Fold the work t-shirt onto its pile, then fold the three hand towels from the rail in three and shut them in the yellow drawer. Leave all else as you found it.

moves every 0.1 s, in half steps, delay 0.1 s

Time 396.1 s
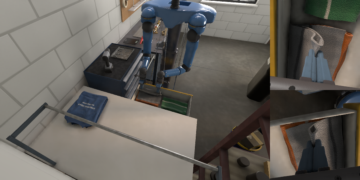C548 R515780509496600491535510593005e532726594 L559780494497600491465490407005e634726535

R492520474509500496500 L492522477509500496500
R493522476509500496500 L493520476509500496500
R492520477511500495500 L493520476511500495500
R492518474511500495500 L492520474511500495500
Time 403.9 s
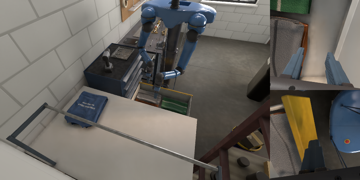C548 R534784536490596475534526590000e515714625 L549762464493598481466480408046e614726522

R497540492497500499500
R497530492
R498516494
hold
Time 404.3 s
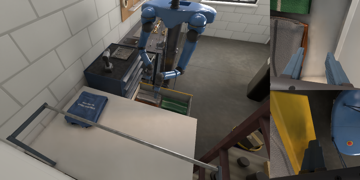C548 R534792534490596474534528590000e516715623 L549762464493598481466480408046e614726522

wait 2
R499498498
R498498497501498502500
R498500494
R497500492
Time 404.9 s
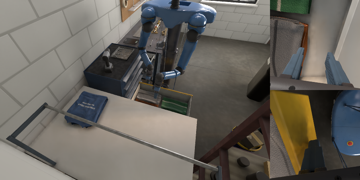C548 R533792533490596474533528590000e517716622 L549762464493598481466480408046e614726522

R496500491
R495500489
R493500486
R491500479
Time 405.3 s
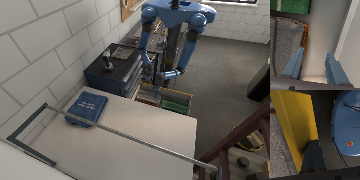C548 R533792532490596475534527590000e518716622 L549762464493598481466480408046e614726522

R491500475
R489500472
R487500470
R486500468496500501500
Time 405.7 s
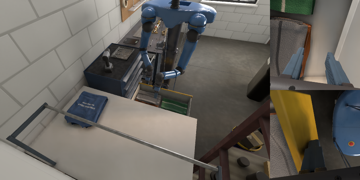C548 R532792529490596475534527590000e521718619 L549762464493598481466480408046e614726522

R486500468494500502500
R487500470493500504500
R486500468493500504500
R488500467492500503500
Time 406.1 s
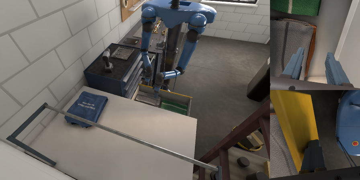C548 R530792523489596473534529590000e524720616 L549762464493598481466480408046e614726522

R488500467
R488500467494498502500
R488500467492500503500
R488500467492500503500
